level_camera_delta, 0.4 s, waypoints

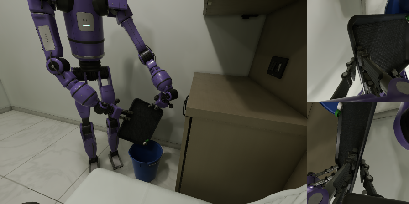R -178 530 956, 61 52 59, -67 -5 74, 15. L 19 471 1012, -46 63 63, -21 61 -76, 11. Camera 593, 1 40 92, 100 -3 0

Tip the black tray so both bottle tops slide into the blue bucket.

R494493480522518495485 L493478436521518495489
